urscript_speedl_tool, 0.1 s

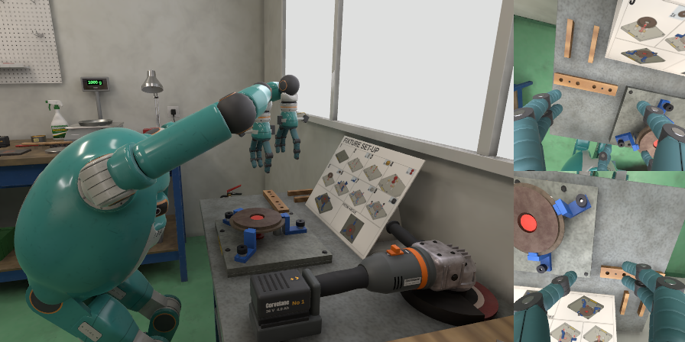R 14 263 1040, 1 100 0, -38 1 92, 64, tips 0 -41 146, 12 40 147, -12 40 147. L 111 240 1150, 0 100 0, 38 0 -92, 108, tips 0 63 145, 12 -62 146, -12 -62 147. Base. Camera 455, 0 26 97, 100 1 0

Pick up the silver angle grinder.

speedl(in_tool([0.000, 0.000, 0.000, 0.00, 0.00, 0.00]), a=5) # right
rq_move(124) # right
set_thumb([0.000, 0.000, 0.000]) # right
set_index([0.000, 0.000, 0.000]) # right
set_middle([0.000, 0.000, 0.000]) # right
speedl(in_tool([0.000, 0.000, 0.000, 0.00, 0.00, 0.00]), a=5) # left
rq_move(36) # left
set_thumb([0.000, 0.000, 0.000]) # left
set_index([0.000, 0.000, 0.000]) # left
set_middle([0.000, 0.000, 0.000]) # left
set_base([0.021, -0.054, -0.02])
